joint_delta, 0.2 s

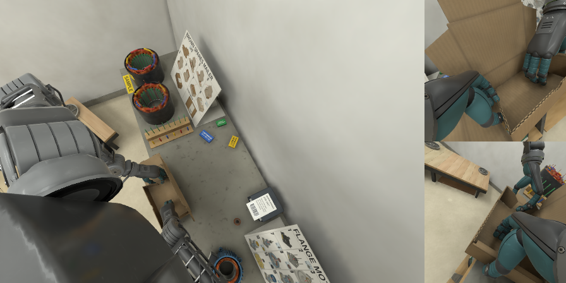R joints 13 8 -105 87 0 -49 21, 26 137 23, -2 -15 -99, 7 99 -15, 64, tips 15 6 124, 21 85 125, 4 86 125, -12 88 121. L joints -38 67 -54 97 63 30 -9, 52 310 31, -5 -30 -95, -93 36 -7, 24, tips 14 -27 124, 21 -65 125, 4 -65 125, -13 -66 122. Torso joints 613. Base. Head 55 69. Camera 192 46 931, 21 30 -93, 82 -57 0

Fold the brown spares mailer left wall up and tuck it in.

R498492499483503495499505t501502500i501509500m499505501r500500500 L450473551542621461389497t501498500i500500500m500501500r500500500
